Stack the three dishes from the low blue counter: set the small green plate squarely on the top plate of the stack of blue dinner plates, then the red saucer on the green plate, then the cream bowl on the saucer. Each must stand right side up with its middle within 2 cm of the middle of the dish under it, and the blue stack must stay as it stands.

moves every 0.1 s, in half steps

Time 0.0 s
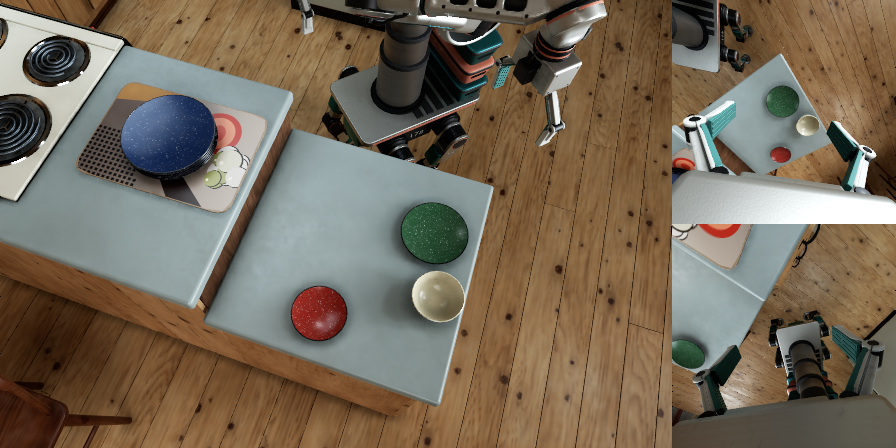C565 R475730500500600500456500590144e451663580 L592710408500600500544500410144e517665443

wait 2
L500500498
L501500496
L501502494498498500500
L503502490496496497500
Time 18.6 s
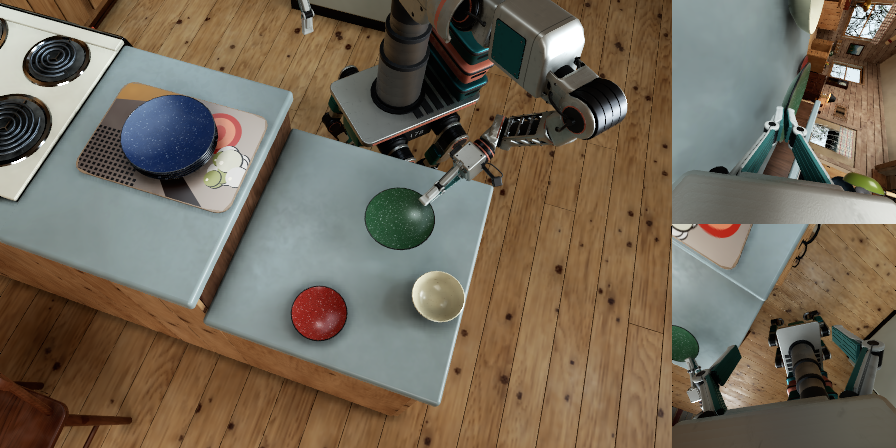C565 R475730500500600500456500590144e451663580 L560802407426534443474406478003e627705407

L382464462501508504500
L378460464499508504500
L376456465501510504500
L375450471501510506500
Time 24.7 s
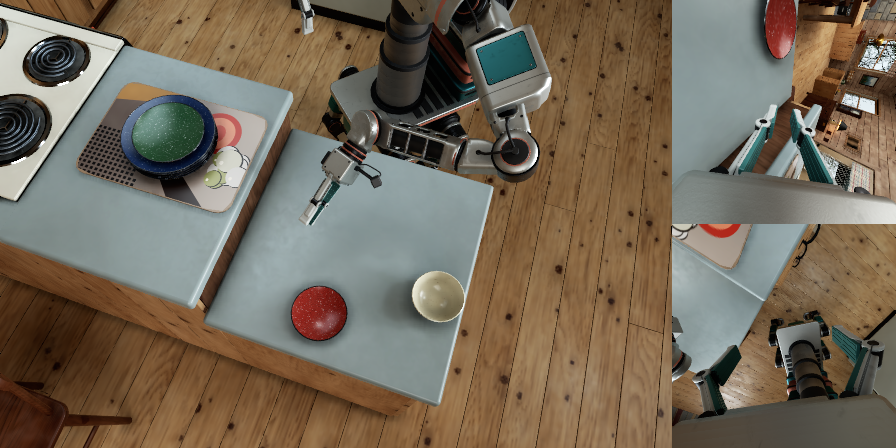C565 R475730500500600500456500590144e451663580 L486788385446550432469413461024e597736399

L572572412500462498500
L565572415500466500500
L557572417500470500500
L541566429500476500500
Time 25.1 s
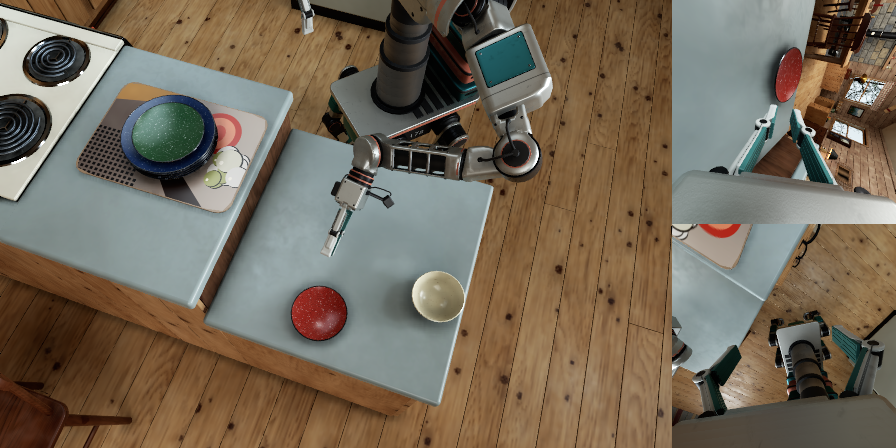C565 R475730500500600500456500590144e451663580 L498801369462550422478413455024e599739399

L527556441500482500500
L514536464
hold
hold
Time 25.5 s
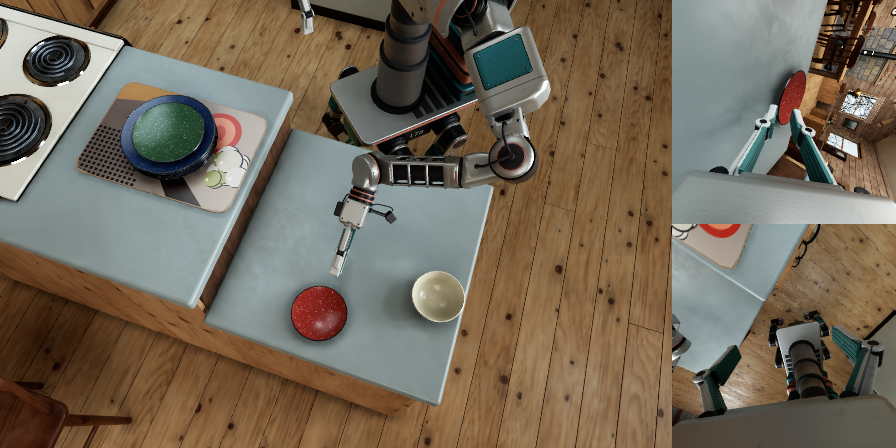C565 R475730500500600500456500590144e451663580 L501808362468550420482413453024e598742400

hold
hold
hold
L495512491
L490524482
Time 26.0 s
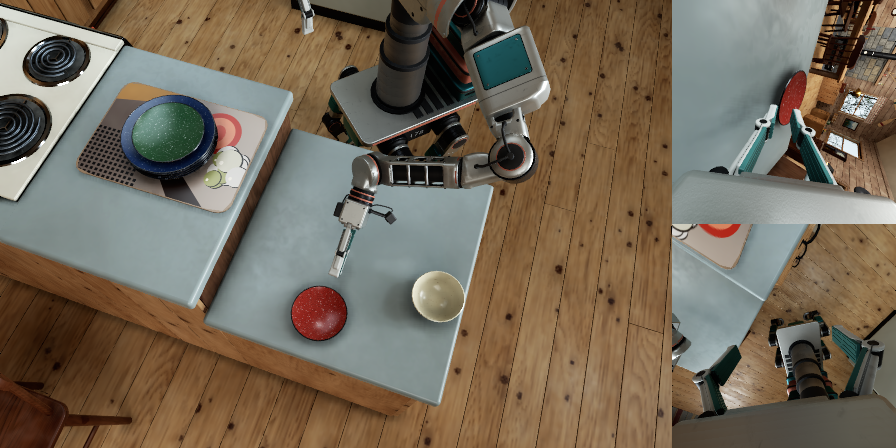C565 R475730500500600500456500590144e451663580 L501809361468550420482413453024e598742400

L488532472
L487530468
L487522468
L488516470
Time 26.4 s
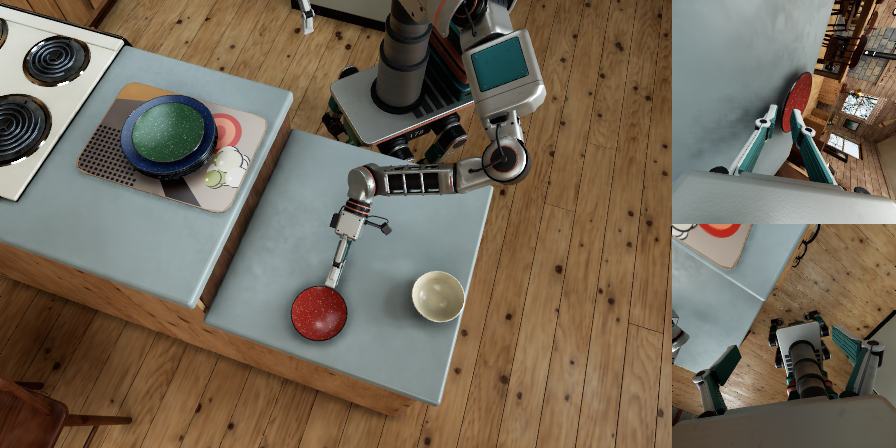C565 R475730500500600500456500590144e451663580 L499814356468550420482413453024e595745401

L490508472e486500498
L492504474e486498498
L491502480500500500500
L494504483
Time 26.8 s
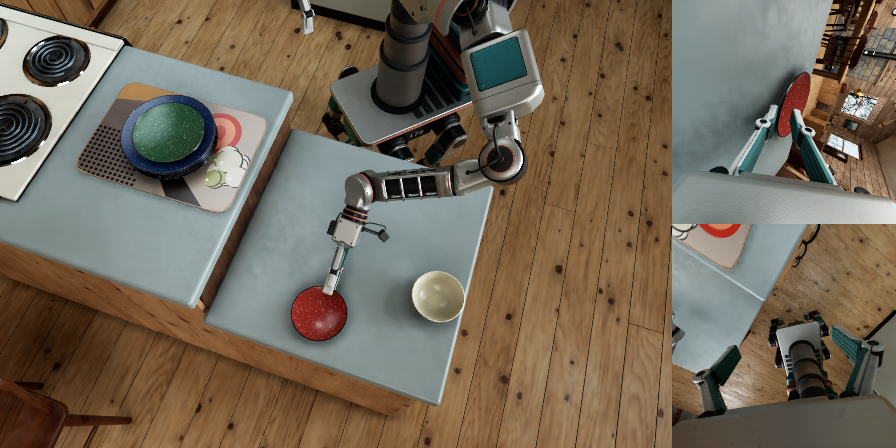C565 R475730500500600500456500590144e451663580 L497815351468550419482413454023e593745400

hold
hold
hold
L500502498500500500476
hold
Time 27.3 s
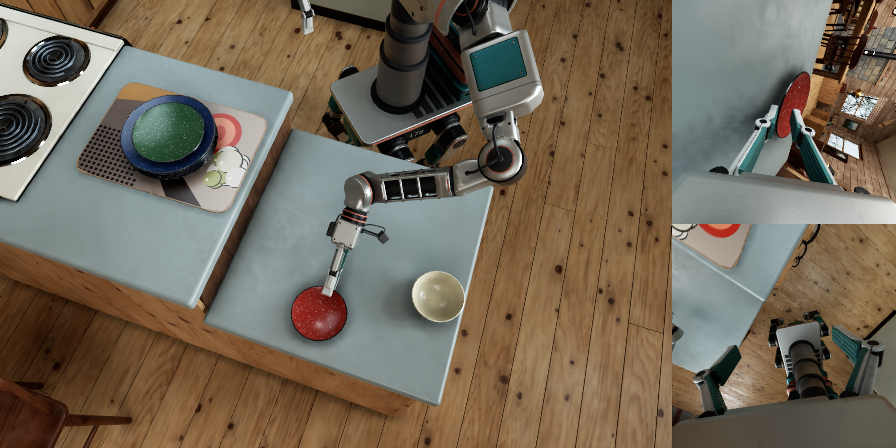C565 R475730500500600500456500590144e451663580 L496815351468550419482413454023e593745400

hold
hold
L500496500
L500488500
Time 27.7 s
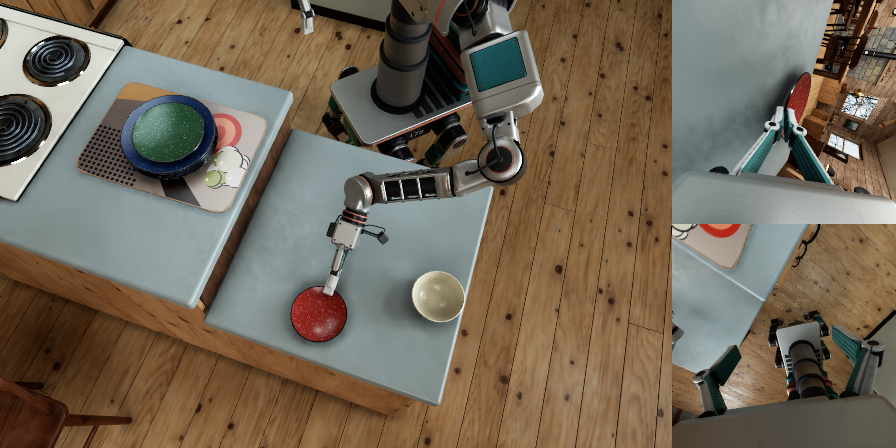C565 R475730500500600500456500590144e451663580 L497815350468550419482413454002e593745400

L500480500498500500500
L498468500496500501500
L500460500493500503500
L500450500489500504500
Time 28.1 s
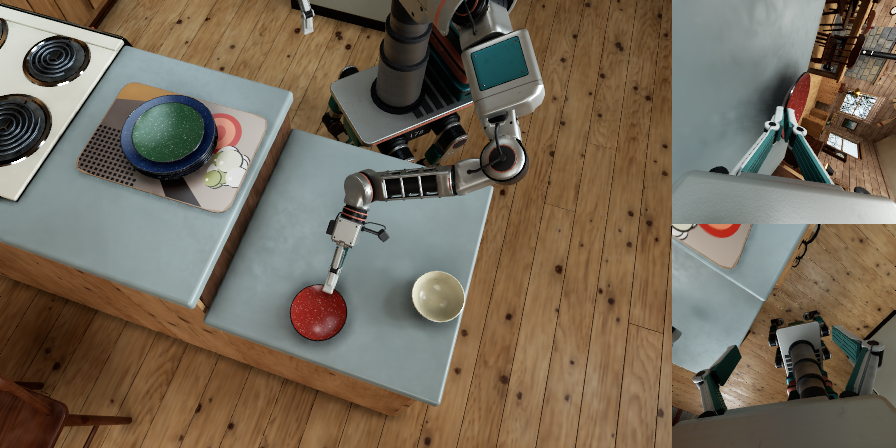C565 R475730500500600500456500590144e451663580 L496811350468549419482413455003e594743400

L500448500487500504500
L500460500489500504500
hold
hold
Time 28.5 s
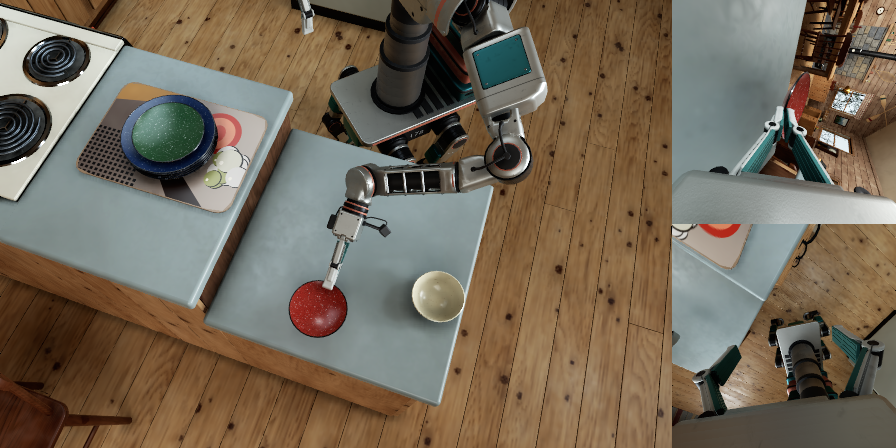C565 R475730500500600500456500590144e451663580 L496804350467544416484410460003e595742400

hold
L486478514498506500500
L471456530500514500500
L455432546500522500500
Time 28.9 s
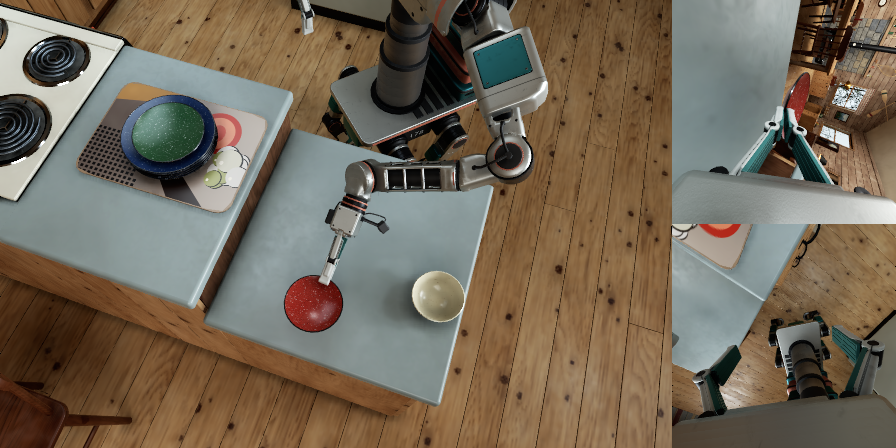C565 R475730500500600500456500590144e451663580 L493799353463543418482410461003e596741399

L450424553500526500500
L441416560498528500500
L438410564498530500500
L433408569498532500500
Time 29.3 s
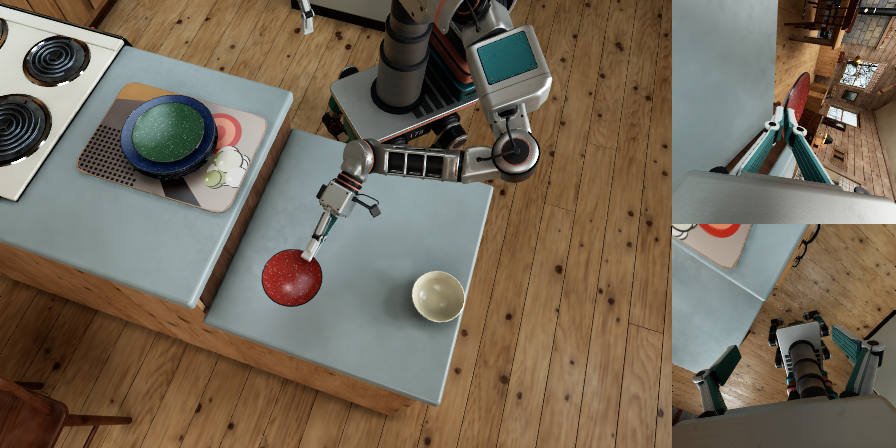C565 R475730500500600500456500590144e451663580 L483784364450543425475410465003e597736398

L431408573498534500500
L428412576498534500500e485476492
L424418578500534500500e477482493
L421426581500536500500
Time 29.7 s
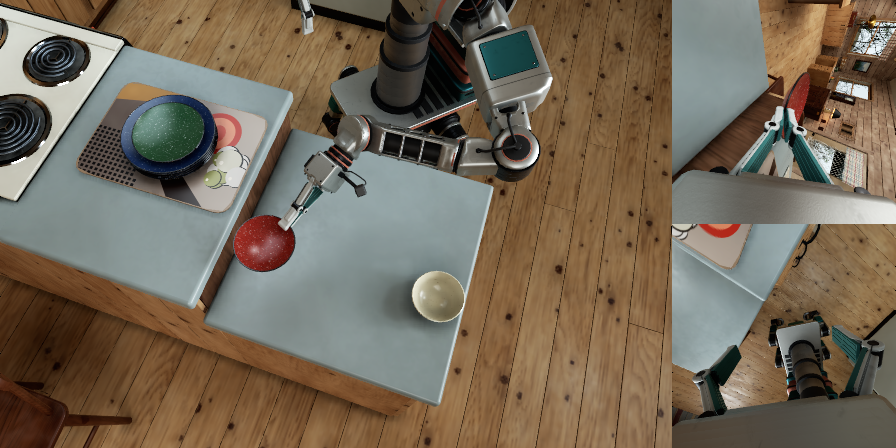C565 R475730500500600500456500590144e451663580 L472771376437544436468410470003e594732397

L417434585500536500500
L414440586500538502500
L412446588500538502500
L412452590500538502500
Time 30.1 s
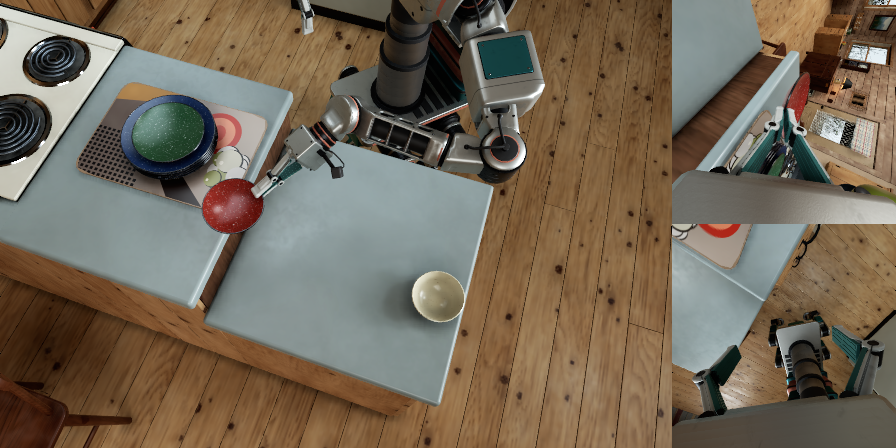C565 R475730500500600500456500590144e451663580 L457760391424544452462410478003e587733396

L410458592500538502500
L409462594500540502500
L407466593500540502500e429500504
L409472596500538500500e424496505
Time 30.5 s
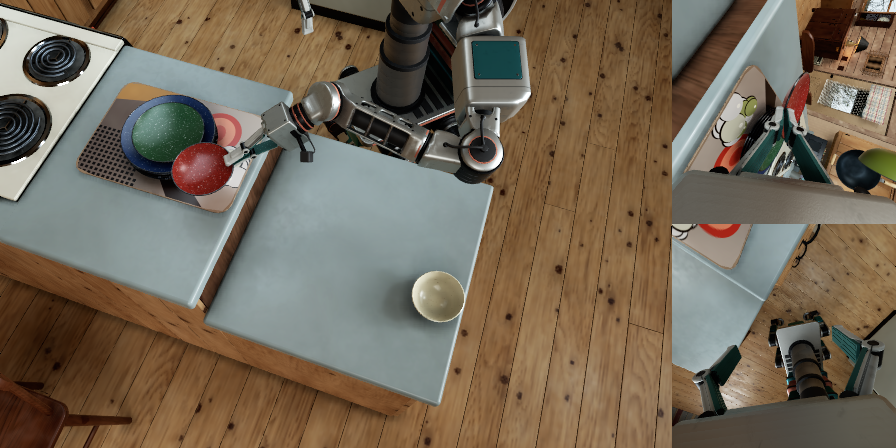C565 R475730500500600500456500590144e451663580 L439753409414544473457410488003e575734397

L409476596500538500500
L409484596500538498500
L409492594500538498500
L416504589502534498500
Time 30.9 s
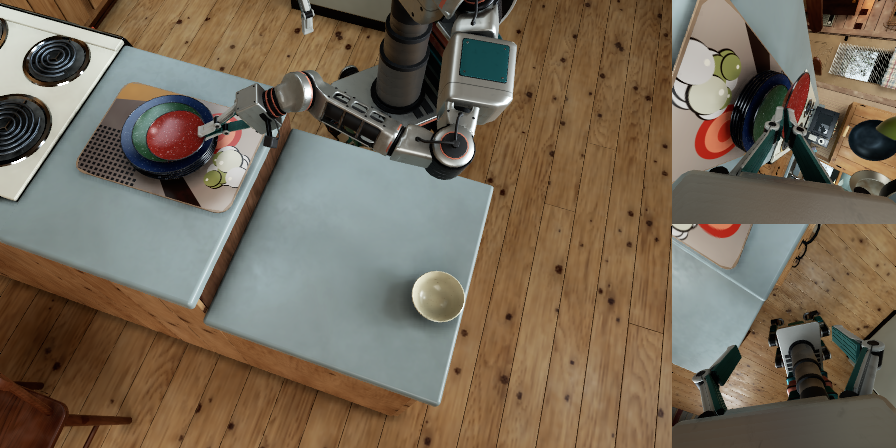C565 R475730500500600500456500590144e451663580 L423750426411546494454411499003e560733399

L423516580502530498500
L441534556501520494500
L461552533501512490500
L480558513499506490500
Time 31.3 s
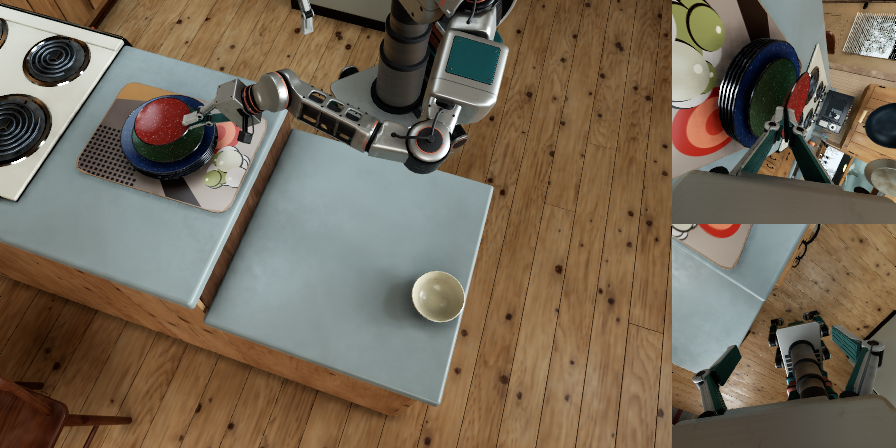C565 R475730500500600500456500590144e451663580 L412756436413550505450413504003e548734403

L493554505499502492500
L498542502499500494500
L500528500
L500516498
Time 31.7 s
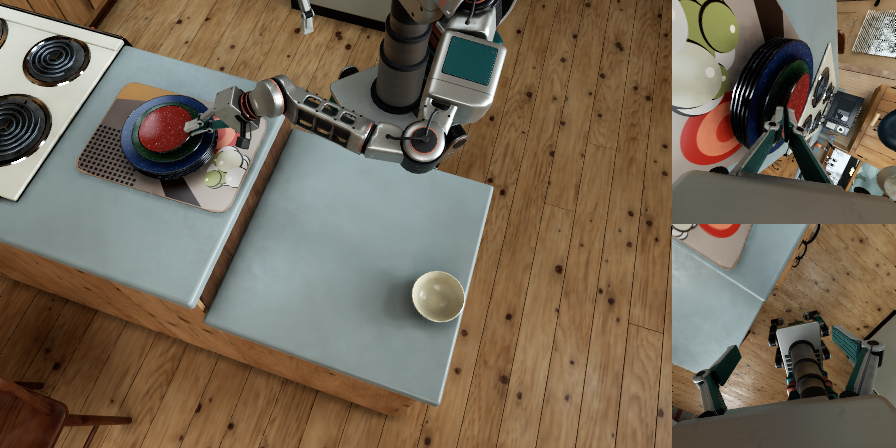C565 R475730500500600500456500590144e451663580 L412763436415553505447415504003e546736404

L502508498502500500510
L502502498502500500509
hold
hold
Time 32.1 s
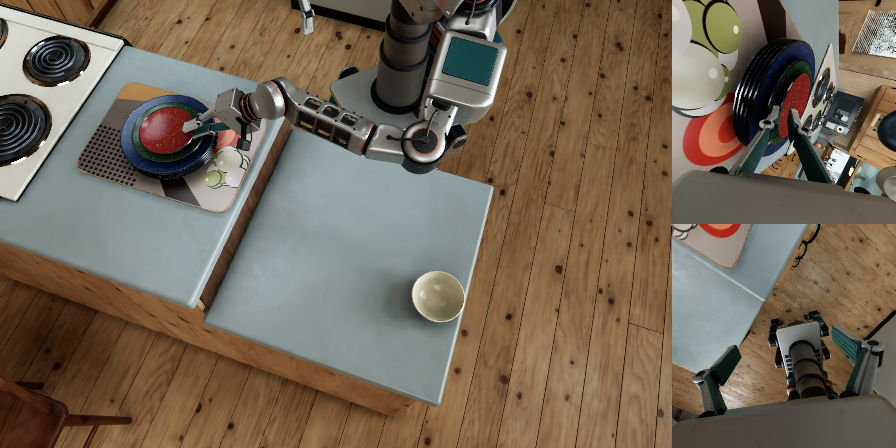C565 R475730500500600500456500590144e451663580 L412764436415553506447415504015e547736404

hold
L500500500
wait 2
L508496499
L518494499
L533490499
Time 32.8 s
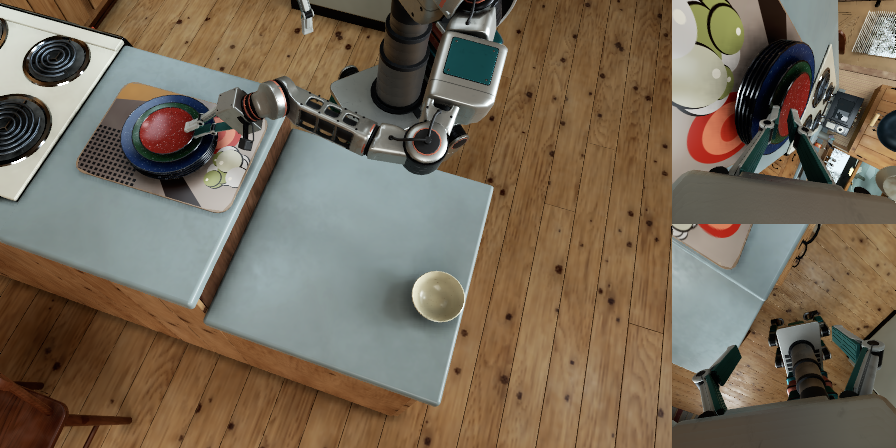C565 R475730500500600500456500590144e451663580 L414763436415553506447415503015e548736403

L541486498
L549480497
L555472496
L569462488502496498500
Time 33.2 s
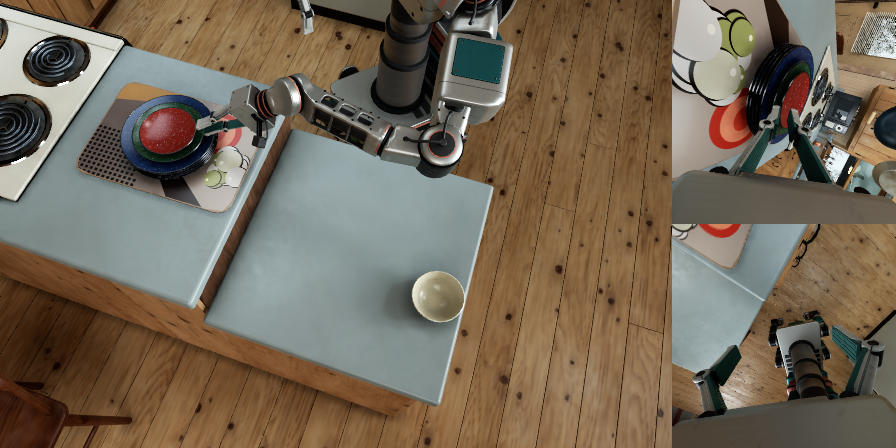C565 R475730500500600500456500590144e451663580 L423759435415553506447415503015e555734401

L582456478505492495527
L599466462507482491500
L611482450512474488500
L616500440514466486500
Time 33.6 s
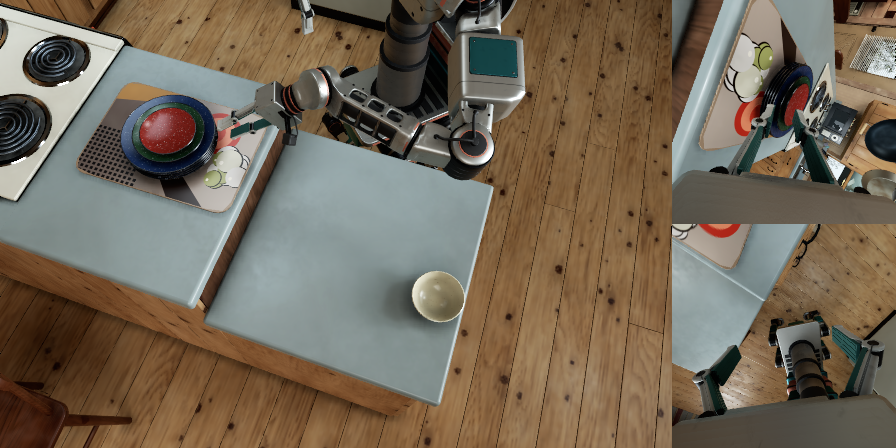C565 R475730500500600500456500590144e451663580 L440754428418557498444418493041e569729396

L617510435516462484500
L615518434517460482500
L615520434517460482500
L615522434516460484500
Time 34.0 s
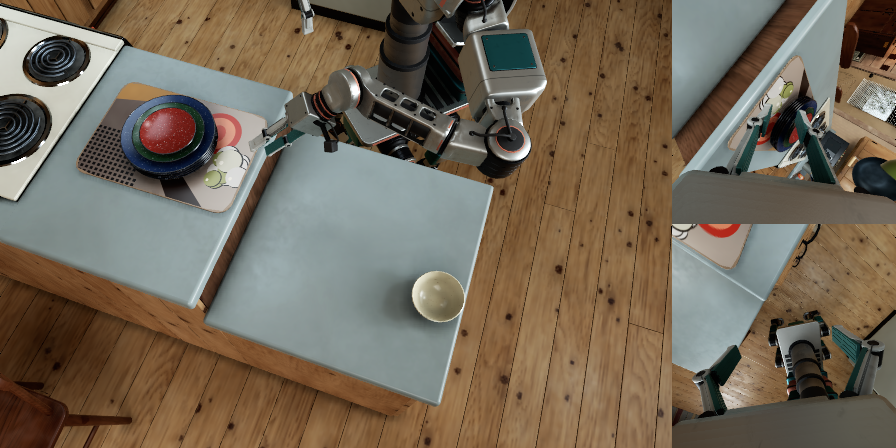C565 R475730500500600500456500590144e451663580 L461757417425565486441425471042e585724395

L615524434516458484500
L613526436515458484500
L612528438515458484500
L612528438515458484500
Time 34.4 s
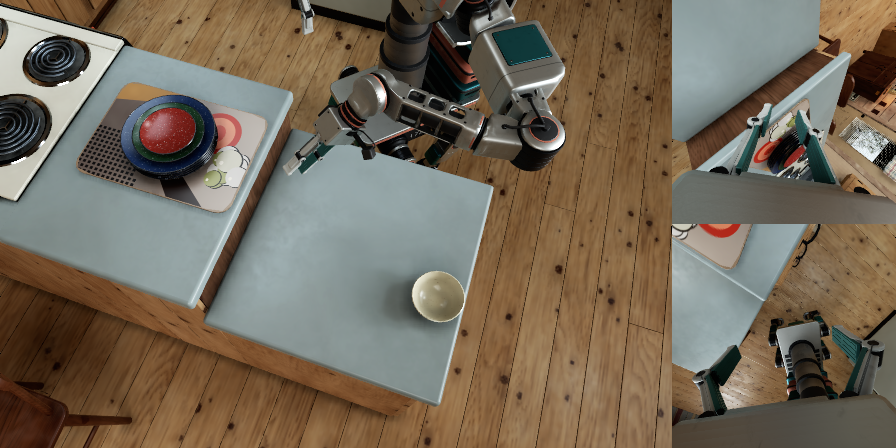C565 R475730500500600500456500590144e451663580 L481761406436572474445433450042e601719397

L612528438515458484500
L612528440515458484500
L610530442515458484500
L610530442515458484500
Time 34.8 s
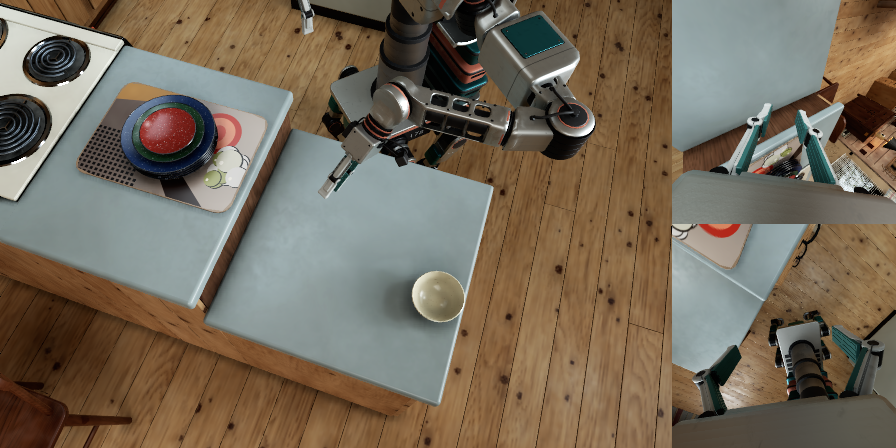C565 R475730500500600500456500590144e451663580 L500766395450580467455443431042e614714400

L610530444513458484500
L610530444512458486500
L609532445512458486500
L609534445512458486500e545482527
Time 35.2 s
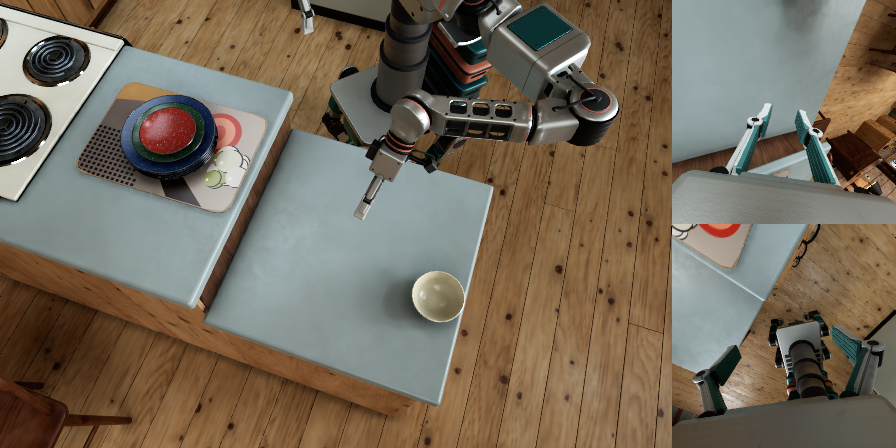C565 R475730500500600500456500590144e451663580 L520771385467586463470453417042e625709405

L607534445513458484500e539490522
L605536447513458484500
L605536447512458486500
L607542447512458486500
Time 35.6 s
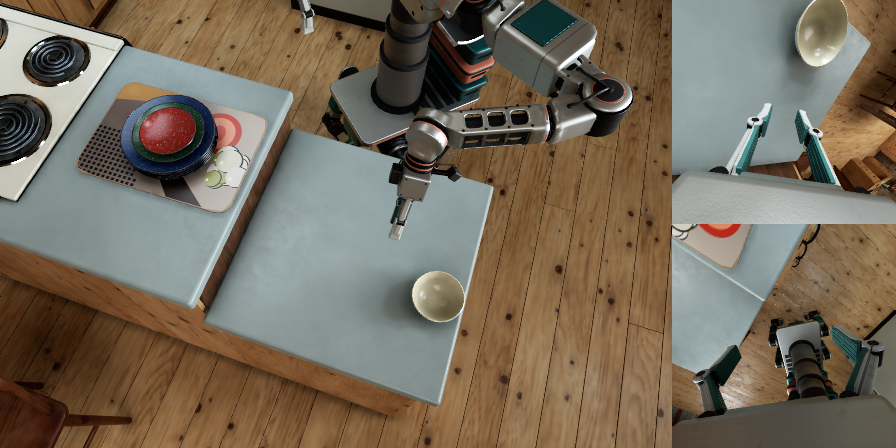C565 R475730500500600500456500590144e451663580 L536777377482591463486460409042e631707410

L605546447510458485500
L599552446510460485500
L591558449510464487500
L573558456508470489500
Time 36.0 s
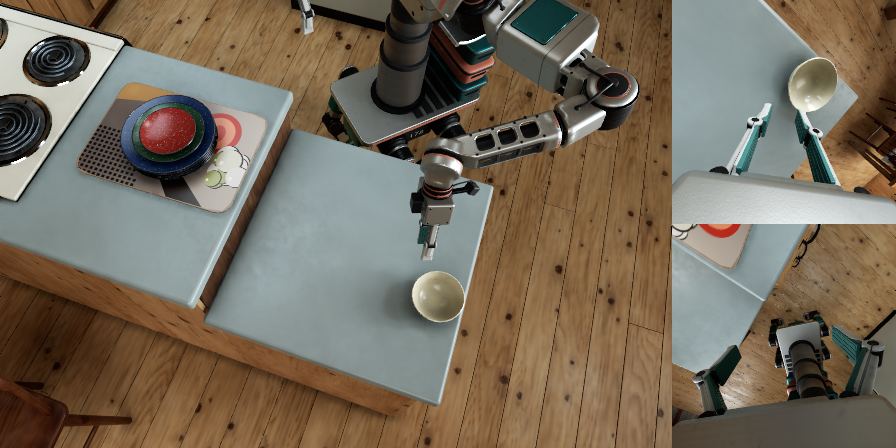C565 R475730500500600500456500590144e451663580 L554786368498594467506467406042e634704412

L552554465505478493500
L529536480
hold
hold
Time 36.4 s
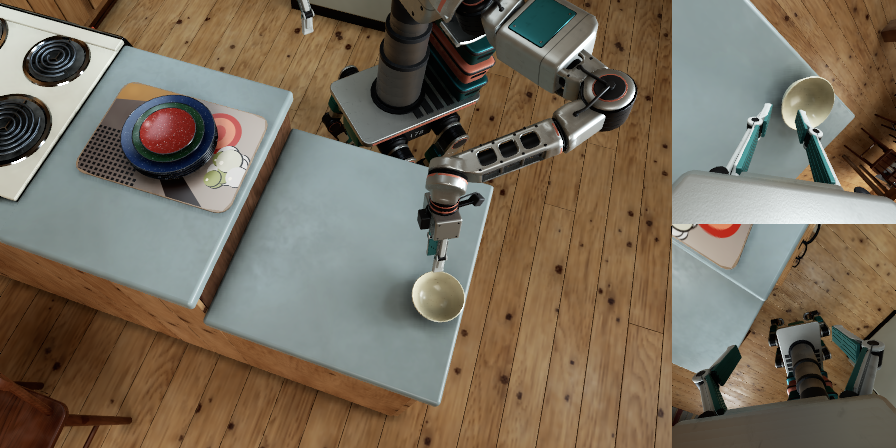C565 R475730500500600500456500590144e451663580 L561793363504595470514469406042e633705411

hold
L500500500
L500504498
L501518494
L501532490
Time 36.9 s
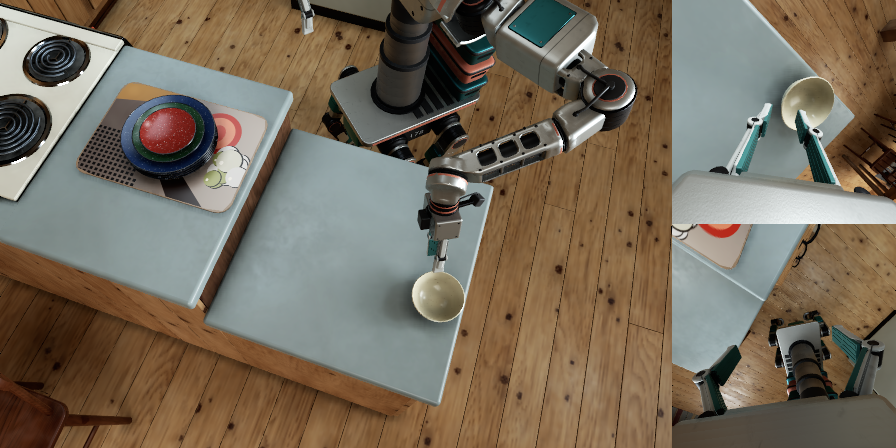C565 R475730500500600500456500590144e451663580 L561794363504595469514469406042e633705411

L500546486
L500550484
L500550486
L502542486
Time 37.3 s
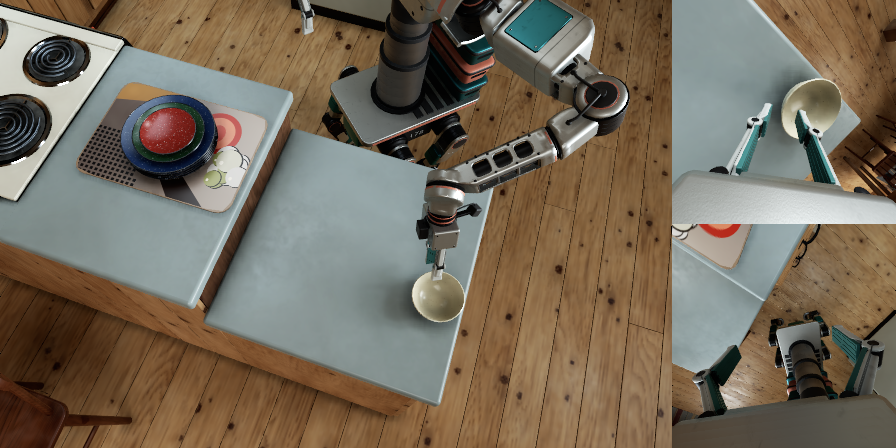C565 R475730500500600500456500590144e451663580 L561802360505595469514469406042e630707409

L502536488500500500500
L502530488
L501522492
L501516494
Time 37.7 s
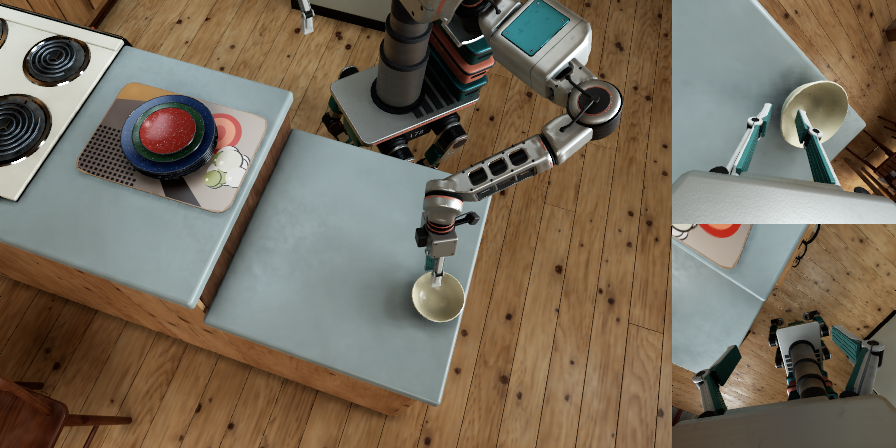C565 R475730500500600500456500590144e451663580 L561808358505595470514469406042e628708407

L500510498
hold
hold
L500500500500500500460
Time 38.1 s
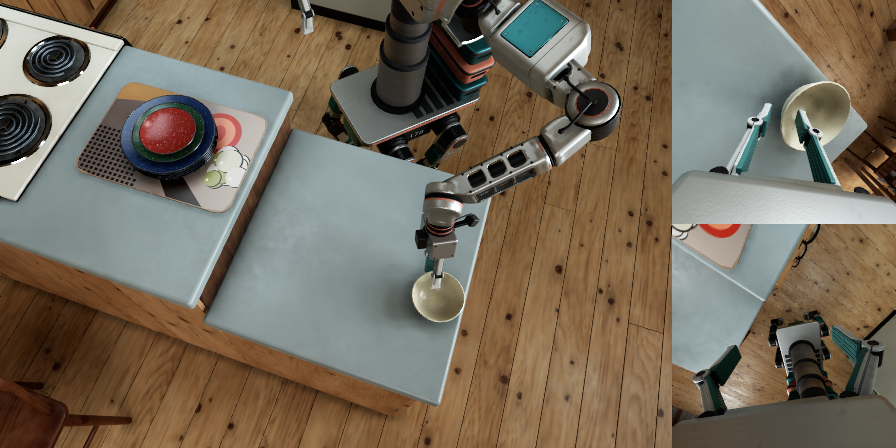C565 R475730500500600500456500590144e451663580 L561809358505595469514469406042e628708407

L500500500500500500460
L500500500500500500461
hold
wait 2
L500498500
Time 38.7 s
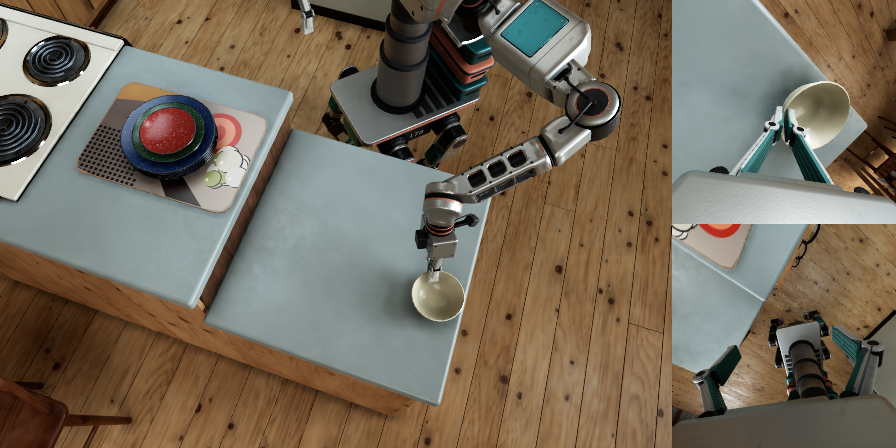C565 R475730500500600500456500590144e451663580 L562809358505595469514469406003e628708407

L500492500e504502503
L500482500e509502505
L500468500
L500458500
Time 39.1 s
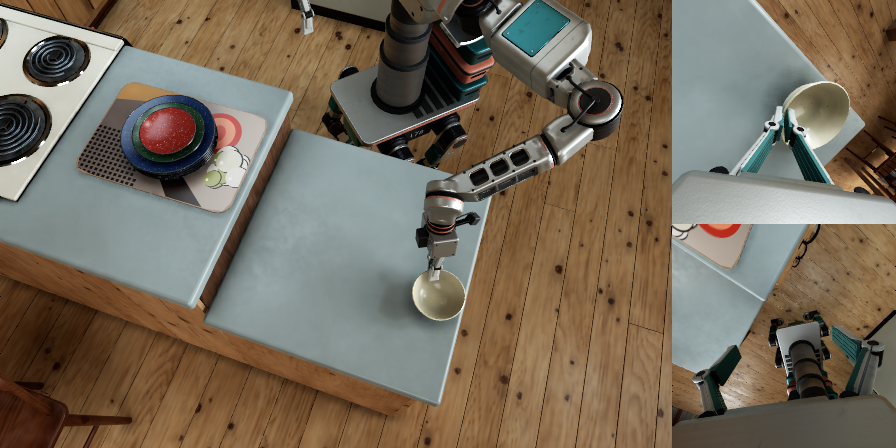C565 R475730500500600500456500590144e451663580 L562807358504595470514470406003e629709408

L500450500
L500446498
L500460500
L500478500498500500500
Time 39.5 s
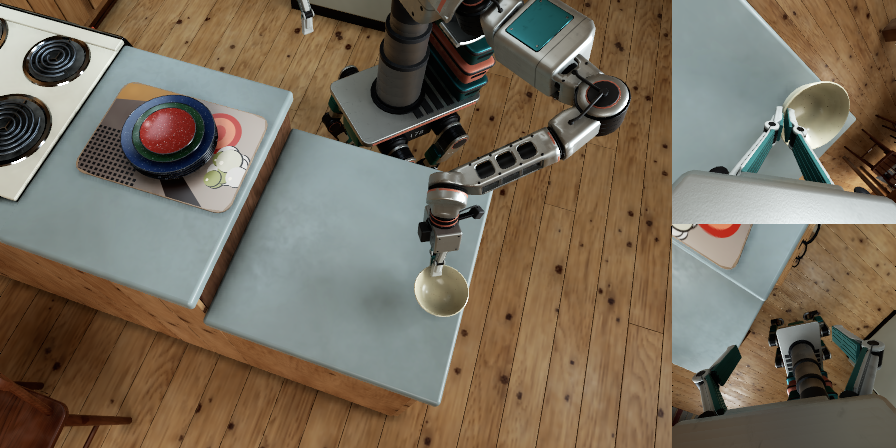C565 R475730500500600500456500590144e451663580 L562798358504595470514470406003e631707409

hold
hold
hold
L474488510498508500500
L448476521498514500500
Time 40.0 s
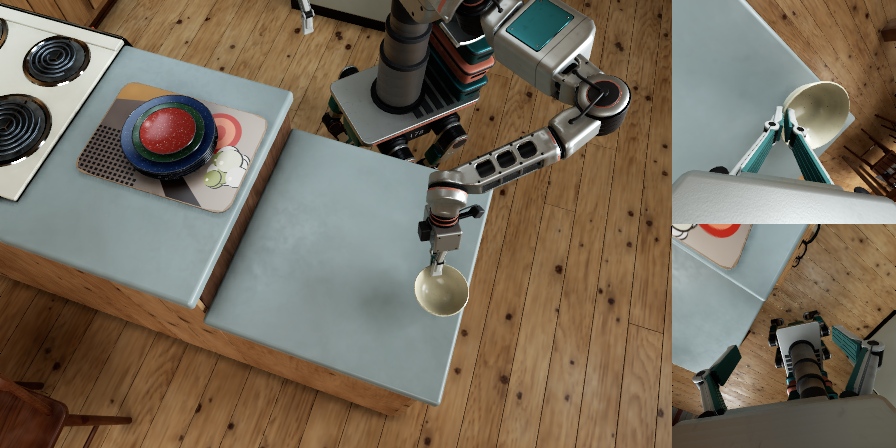C565 R475730500500600500456500590144e451663580 L561798358504595469513469406003e631707409

L421464531500522500500
L410458537500526500500
L399454542500530500500
L392450547500532502500
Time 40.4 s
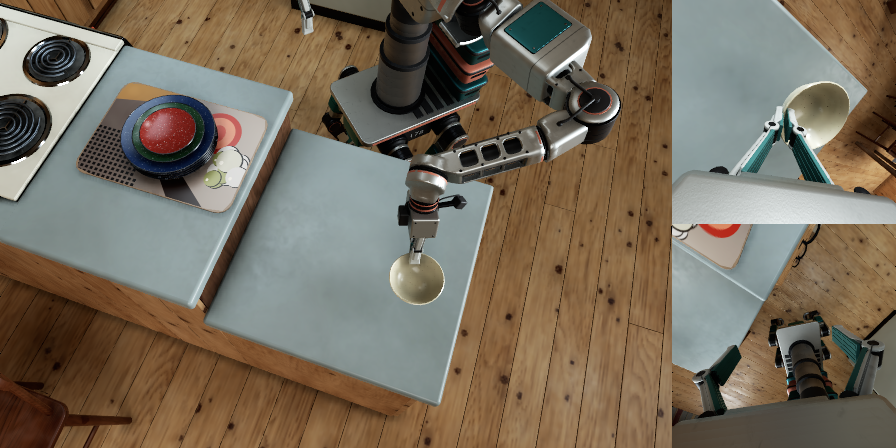C565 R475730500500600500456500590144e451663580 L546791364500595469499469405003e625709406

L385448550500534502500
L385448550500534502500
L385448550498534502500
L387448552498534502500
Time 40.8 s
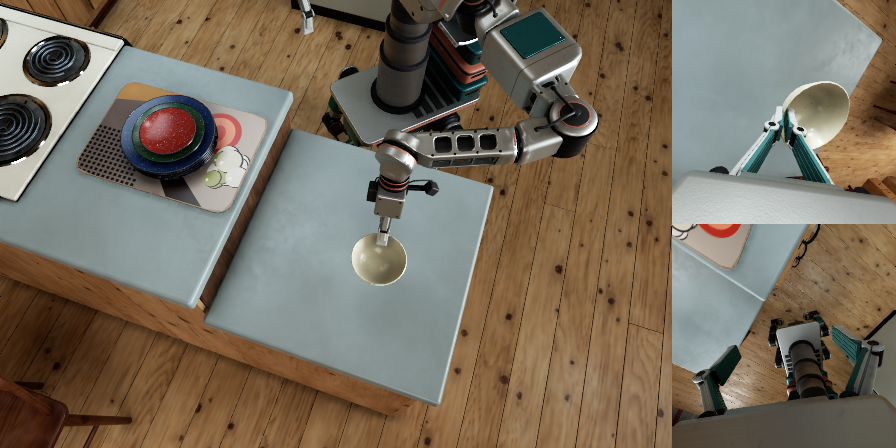C565 R475730500500600500456500590144e451663580 L528783372494595470482469407003e614714401

L387448554500532502500
L389446554500532500500
L389448554500532500500e402518479
L389446554498534502500e403512484
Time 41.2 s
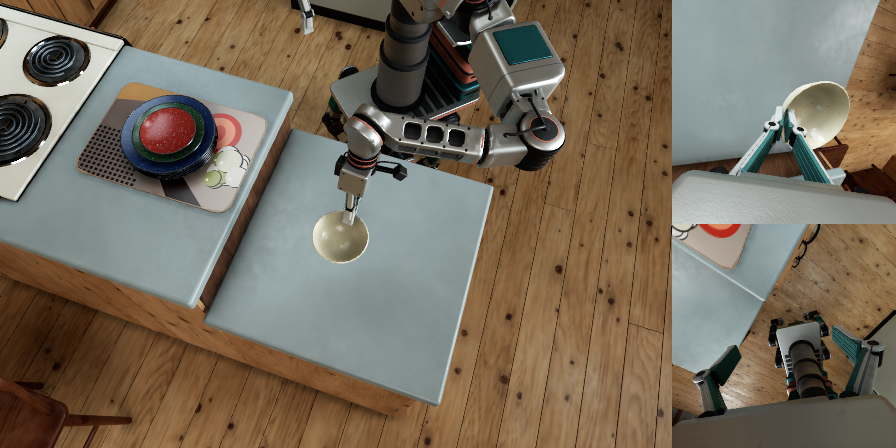C565 R475730500500600500456500590144e451663580 L508774381488595472464469412003e598719396

L389446556498534502500e403504488
L390446556500532502500
L390446558500532502500
L390448558500532502500
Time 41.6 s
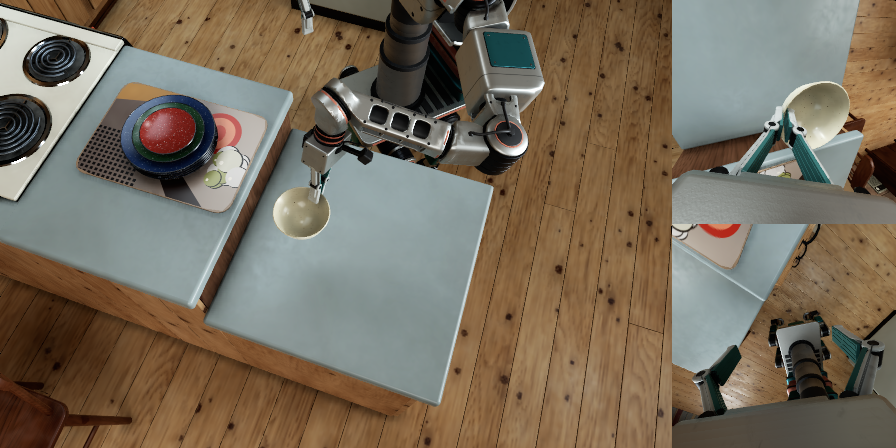C565 R475730500500600500456500590144e451663580 L486764392482595476445470422003e580720395

L392448561498532502500
L392448561498532502500
L392448563498532502500
L391450565500532502500
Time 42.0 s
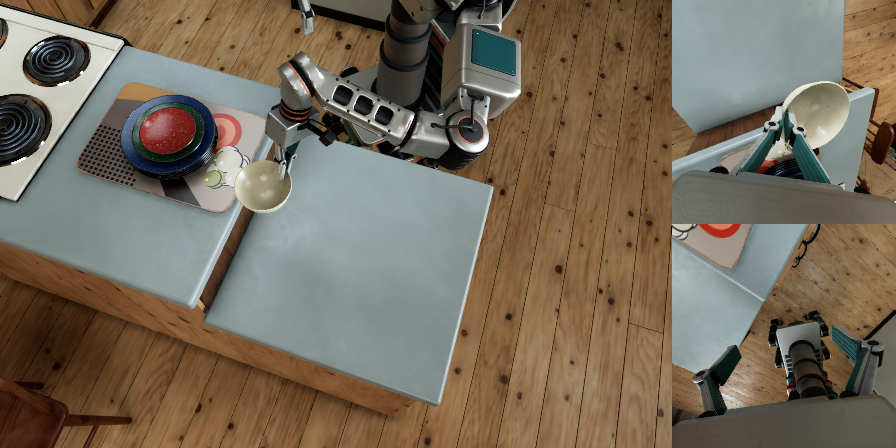C565 R475730500500600500456500590144e451663580 L467755403477595480430469435003e560718397

L393452565500530502500
L393454567500530502500
L393458569498530502500
L392464571498532502500
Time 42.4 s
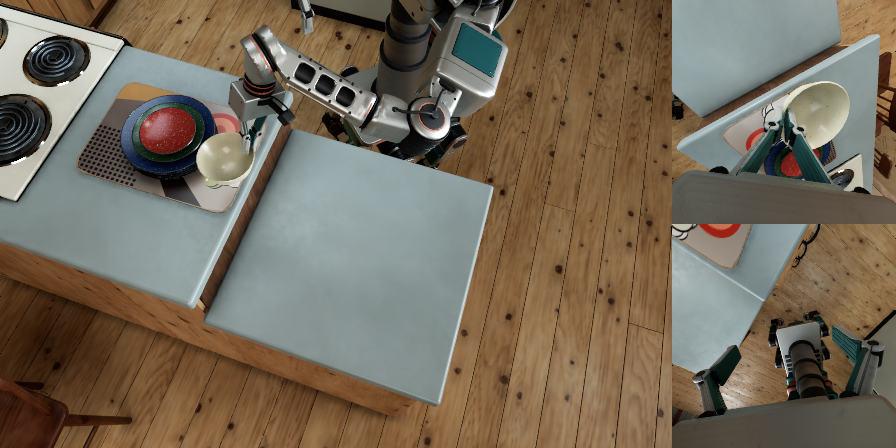C565 R475730500500600500456500590144e451663580 L448747415474595485419470449003e541714404

L390470571497532504500
L390478573497532504500
L392488575497530504500
L394496575498530502500
